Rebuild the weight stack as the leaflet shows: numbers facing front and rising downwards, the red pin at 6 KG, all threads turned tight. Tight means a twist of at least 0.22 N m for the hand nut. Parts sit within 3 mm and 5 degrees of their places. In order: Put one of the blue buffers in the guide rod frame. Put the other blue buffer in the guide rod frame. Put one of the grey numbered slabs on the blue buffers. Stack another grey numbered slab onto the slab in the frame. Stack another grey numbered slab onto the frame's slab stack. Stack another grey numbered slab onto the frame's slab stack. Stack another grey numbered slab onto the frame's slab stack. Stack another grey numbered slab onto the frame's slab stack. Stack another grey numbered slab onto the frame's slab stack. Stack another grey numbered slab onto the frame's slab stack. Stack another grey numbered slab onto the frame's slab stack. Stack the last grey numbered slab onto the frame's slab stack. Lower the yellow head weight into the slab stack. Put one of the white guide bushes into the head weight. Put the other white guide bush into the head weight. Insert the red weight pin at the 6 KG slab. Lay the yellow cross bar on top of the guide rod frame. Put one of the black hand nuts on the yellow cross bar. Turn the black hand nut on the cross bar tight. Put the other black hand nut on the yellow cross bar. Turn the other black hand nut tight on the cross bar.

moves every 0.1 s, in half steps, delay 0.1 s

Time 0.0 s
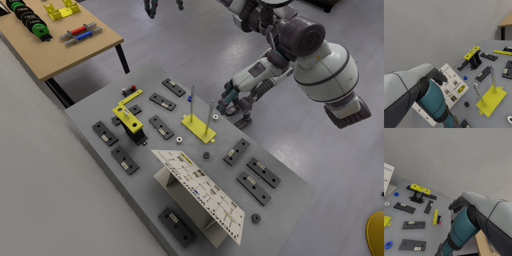C560 R475603458501600500412501452119t521486652i530630654m506630655e488602573 L544620350499600500588501548119t521514652i530370654m506370654e657637352

hold
R500496500e496506493 L500496500
R502484501e491512484 L501484502e485504498
R502472501e489510476 L502472501e477502498
R500460500e491502474 L500462500500500500500e473494499
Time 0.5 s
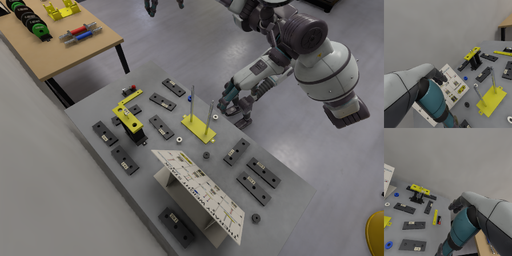C560 R475600458501600500412501452119t521486652i530630654m506630655e487603572 L544618350499600500588501548119t521514652i530370654m506370654e656637352

R502452499e494490473 L502450499e473480501
R502446499501500502500e498482471 L501446502e471474502
R501456502e498482480 L501454502e480474502
R502458499e500478484 L500458500e484472502
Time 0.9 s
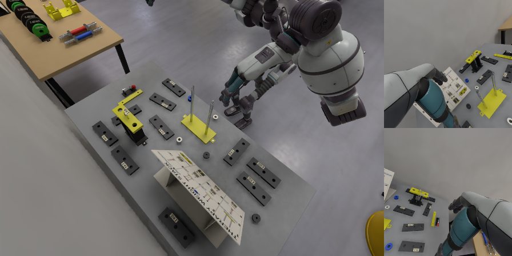C560 R475589459500600499412500452119t521486652i530630654m506630655e486601566 L545607350498600500588501548119t521514652i530370654m506370654e650633352

R500458500e502474485 L500458500e488470503
R500460500e503476487 L500460500e488472503
R500468500e501480489 L500468500e488476503
R499466498e501478487 L498464501e488474503
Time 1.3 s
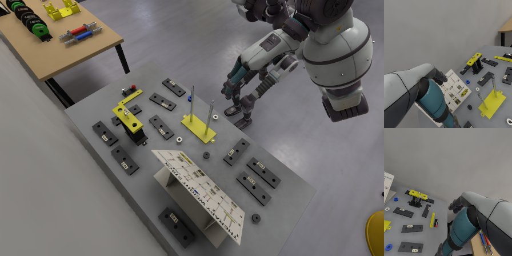C560 R475581459500600500412500452119t521486652i530630654m506630655e486596563 L545599350499600500588501548119t521514652i530370654m506370654e647627353

R499456498e502472485 L498456501e488470503
R500454500e504470484 L500452500e487468506
R501458502e503472487 L500458500e488470503
R500460500e503474487 L500460500498500501500e488470503
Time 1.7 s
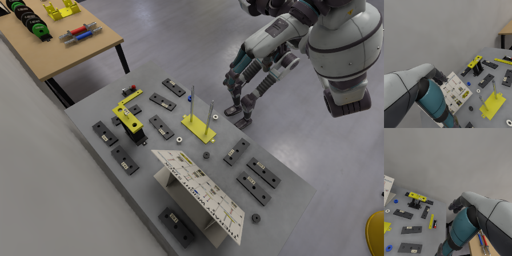C560 R475572459500600500412500452119t521486652i530630654m506630655e487591560 L545589350499600500588501548119t521514652i530370654m506370654e644621354

R499460498e504476484 L500460500e487470506
R499462498e504474486 L498462501e487470506
R498470499e505472495 L498470499e489474505
R498482499e502478501 L498482499501500498500e491484505
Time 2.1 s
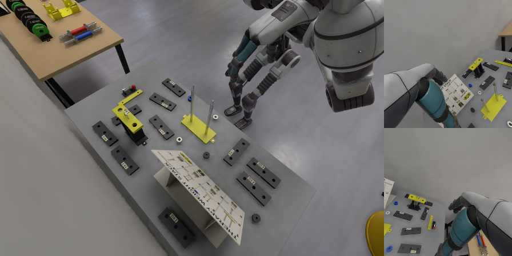C560 R475563458500600500412500452119t521486652i530630654m506630655e488585557 L544581350498600499588502548119t521514652i530370654m506370654e642614355

R498496499 L498494499e485496504
R498502499499500498500 Le490506503
R498504499501500498500
hold
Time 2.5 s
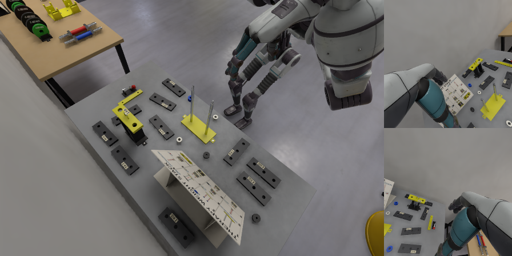C560 R475563458501600500412501452119t521486652i530630654m506630655e488583557 L544580350499600500588501548119t521514652i530370654m506370654e639613356

R502496501
L502498501
B506503505
B516507513
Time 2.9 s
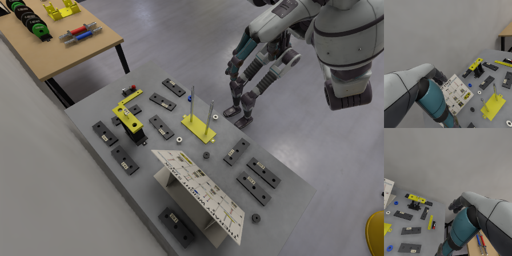C560 R475562458501600500412501452119t521486652i530630654m506630655e488582557 L544580350499600500588501548119t521514652i530370654m506370654e639613356

B528513523
B539519532
B549524540
B554526545
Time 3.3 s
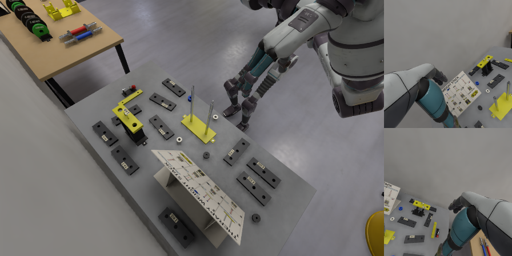C560 R472562434501600500416500445119t521486652i530630654m506630655e479582538 L550579332499600499584501554119t521514652i530370654m506370654e643613346

B556527547
B555527546
B552526543
B546523539
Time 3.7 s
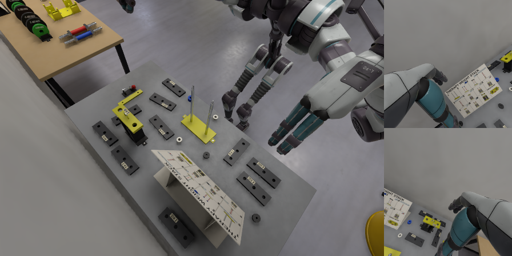C560 R472562388501600501425501434119t521486652i530630654m506630655e465582493 L563580297499600500576501565119t521514652i530370654m506370654e654613326

B538518532
B528513523
B516507513
hold
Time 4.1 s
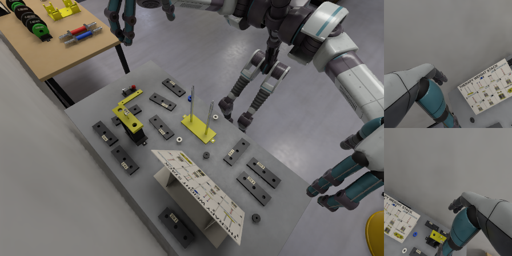C560 R475563358501600501430502428119t521486652i530630654m506630655e459582460 L574581275499600500570500572119t521514652i530370654m506370654e663613312

hold
hold
hold
hold
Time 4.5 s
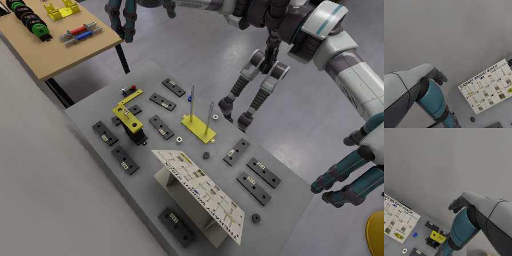C560 R476562361501600500431501428119t521486652i530630654m506630655e458582458 L575579278499600499570501572119t521514652i530370654m506370654e663613311

hold
hold
hold
hold
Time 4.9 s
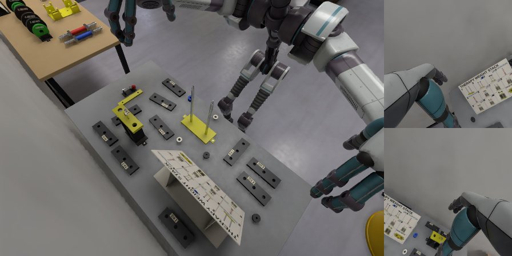C560 R476562359501600501431501428119t521486652i530630654m506630655e458582457 L574580276499600500570500572119t521514652i530370654m506370654e664613311

hold
Rm500499500
Ri498500500m500485501
Ri495500500m500447484
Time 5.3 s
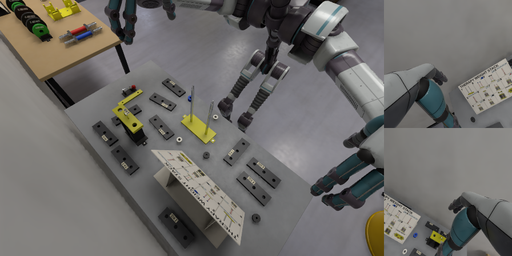C560 R476562359501600500431501428119t521486652i530630654m506629655e458582458 L574580277499600500570501572119t521514652i530370654m506370654e664613311

Ri493500499m502430455
Ri494500499m503447446
Rm502479461
Rm501495484
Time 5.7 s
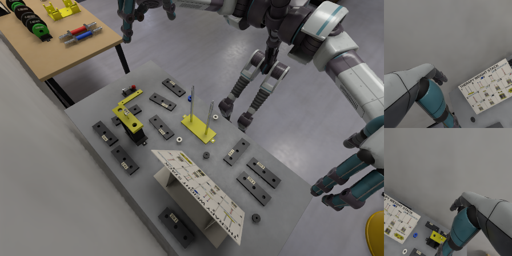C560 R476562359501600500431501428086t521486652i522629653m508556606e458582458 L575580277499600500570501572119t521514652i530370654m506370654e664613311

Rm500498492
Rm500500495
hold
hold
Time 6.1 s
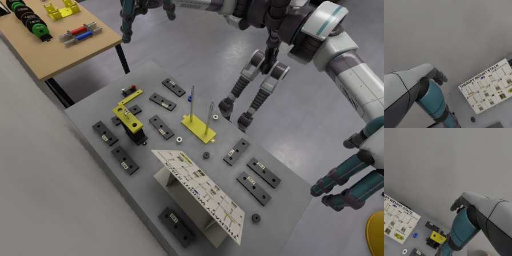C560 R476562359501600501431501428086t521486652i522629653m508554594e458582458 L574580277499600500570501572119t521514652i530370654m506370654e664613311

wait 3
R501502502i500498501 L501500502500502500500
R503512510t500504501i500489502e493496521 L497500513497512503500e518496503
R504526522t500507502i500486502e483494544 L493504527495524505500e540496508
R506550538t500509501i500486501e475494574 L486520554493534510500e549514511
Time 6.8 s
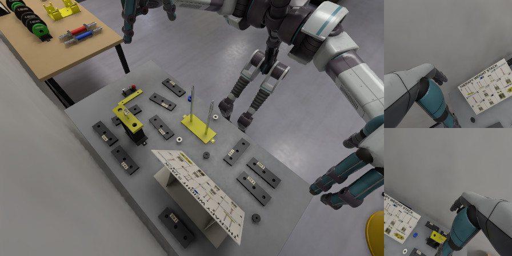C560 R476563360501600501431501428083t522487652i522626654m508555593e458582459 L574580278499600499572502569119t521514652i530370654m506370654e665613311

R509574547t500510501i500489500e472492599 L480540578493540512500e552538515
R509594554497498497500t500511500i500489500e470512606 L475560590494542514500
R510602557496498493500t500510500i500489500e470546592 L474568592496542514500
R510610557493496490500t500509500i500490500e469576588 L473574591497540513500
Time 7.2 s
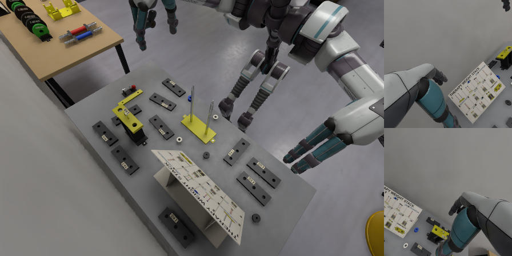C560 R478578369500600500431500428061t522500654i522608655m508555593e452582478 L570587292490599494588512547119t521514652i530370654m506370654e676619314

R508610558490492486500t500509500i500496500 L475574588499540513500
R509610560487492485500t500509500i500495500 L475578588501540512500
R509608562487492483500t500509500e490584613 L476578586502540514500
R509610562487490483500t500503500i499500500e501576620 L480580576502538514500
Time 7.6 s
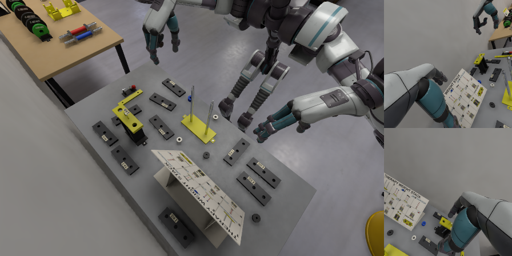C560 R480601381508599493434500425045t522511654i522599655m508555593e447599498 L564603311480598495596521519119t521514652i530370654m506370654e686629319

R509610560489490482500t500506499i500490499m500500498 L484576563503536512500
R510612559489490482500t500499500i500499500m500500499 L489564541503528510500e518548520
R508610558486490481500t500502500 L493546519502520508500e511542516
R508612558486492481500t500502500m500500501 L498528507503512503500
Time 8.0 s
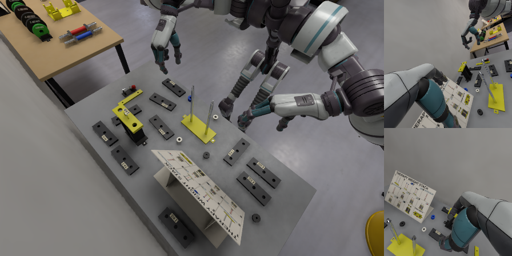C560 R483624394520597485439500421035t522518653i522592654m508554592e448615524 L560618325471596501595529494119t521514652i530370654m506370654e694638324

R508612558488492480500
R510610557489490482500 L501500502
R510612557489490482500
R508612558489492482500
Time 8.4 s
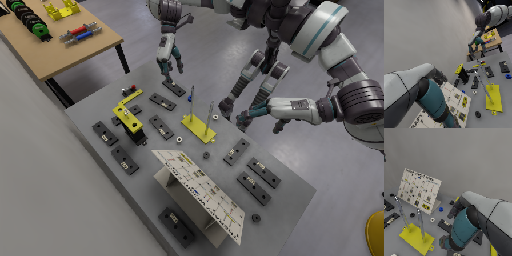C560 R485648406534592478445500417036t522519653i522596655m508554593e457622551 L559622326469595503594531490119t521514652i530370654m506370654e694641326

R508614558489492482500
R509612556489494484500
R509614556492494486500
R511612553495496491500
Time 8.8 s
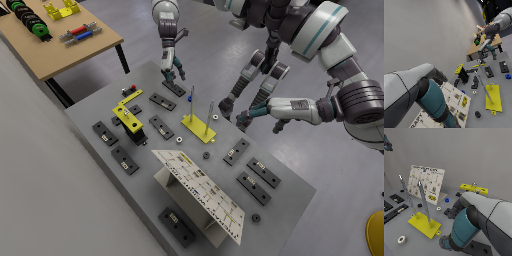C560 R488671418546585473450500414035t522520653i522596655m508554593e467620571 L560622326469595504595531490119t521514652i530370654m506370654e694641325

R512610551
R514604548499500498500
R514594542
R513572530500500500500
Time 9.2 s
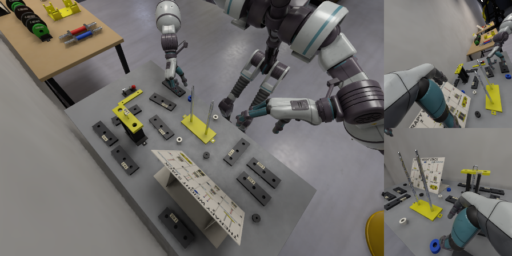C560 R491694429550582472451500413035t522520653i522596655m508554593e472618577 L559622326469595503595531490119t521514652i530370654m506370654e694641325

R511550518
R507526509
hold
hold
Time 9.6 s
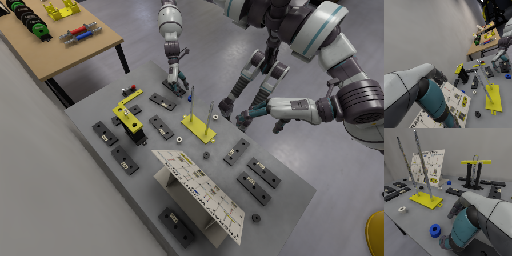C560 R493706433550582472451500413035t522520653i522596655m508554593e473619578 L559622326469595503595531490119t521514652i530370654m506370654e694641325

hold
hold
R517504493
R536508488
R539518485
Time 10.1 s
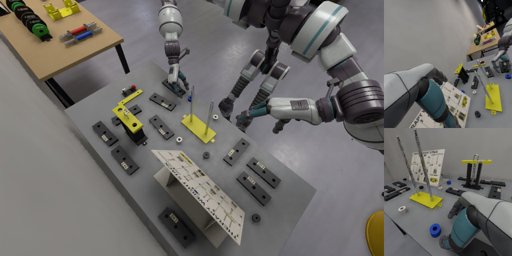C560 R494706433550582472451500413035t522520653i522596655m508554593e473620578 L559622326469595503595531490119t521514652i530370654m506370654e694641325

R531524485
R524526489e490522480
R516524491
R510518493
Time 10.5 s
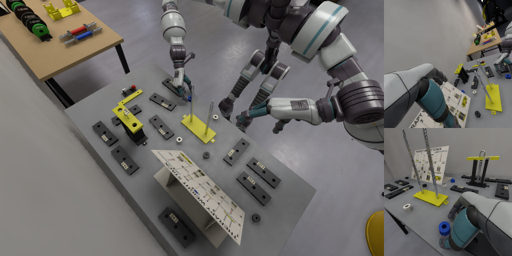C560 R502711430550582472451500413035t522520653i522596655m508554593e471625574 L560622326469595503595531490119t521514652i530370654m506370654e694641325

R509516495
R505508496
hold
Rt499500500
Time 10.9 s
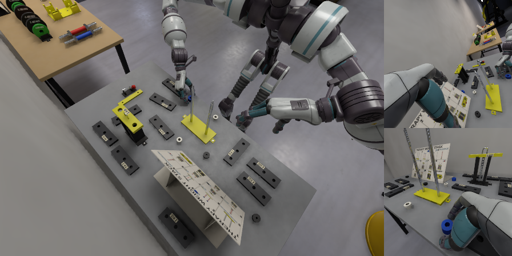C560 R504714429550582472451500413035t522520653i522596655m508554593e470628573 L560622326469595503595531490119t521514652i530370654m506370654e694641325

Rt499502500i500498500
Rt499505500i500495500
Ri500495500
Rt499505500i500494500
Rt499504500i500494500
